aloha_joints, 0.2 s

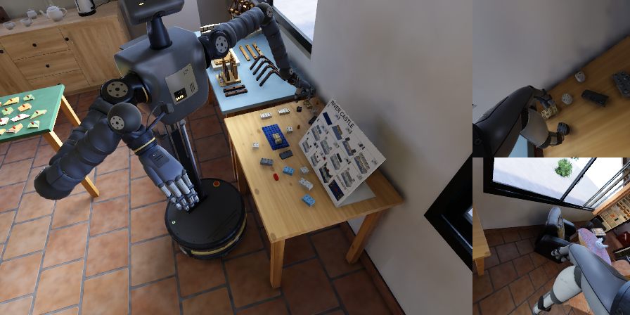R joints 63 68 -30 123 72 -98 43, 469 -318 499, 0 0 -100, 100 0 0, 96, tips 15 -12 123, 21 106 124, 4 106 125, -13 107 122, -28 104 102. L joints 19 96 -88 90 -2 -25 145, 244 692 100, 1 0 -100, -52 -86 -1, 57, tips 15 -11 125, 23 -83 125, 7 -82 125, -10 -41 65, -21 -40 59. Torso joints 785. Base. Camera 911 -512 1075, -50 47 -73, 74 66 -8
[0.337, 1.676, -1.543, 1.565, -0.032, -0.435, 2.535, 0.59, 0.015, -0.011, 0.125, 0.023, -0.083, 0.125, 0.007, -0.082, 0.125, -0.010, -0.041, 0.065, -0.021, -0.040, 0.059, 1.092, 1.183, -0.529, 2.153, 1.251, -1.717, 0.742, 1.00, 0.015, -0.012, 0.123, 0.021, 0.106, 0.124, 0.004, 0.106, 0.125, -0.013, 0.107, 0.122, -0.028, 0.104, 0.102, 0.785, 0.000, 0.000, 0.000]

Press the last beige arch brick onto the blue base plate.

[0.334, 1.610, -1.558, 1.310, -0.070, -0.249, 2.584, 0.59, 0.015, -0.011, 0.125, 0.023, -0.083, 0.125, 0.007, -0.083, 0.125, -0.010, -0.040, 0.066, -0.021, -0.040, 0.059, 1.092, 1.183, -0.530, 2.152, 1.250, -1.718, 0.742, 1.00, 0.015, -0.012, 0.123, 0.021, 0.106, 0.124, 0.004, 0.106, 0.125, -0.013, 0.107, 0.122, -0.028, 0.104, 0.102, 0.785, 0.000, 0.000, 0.000]
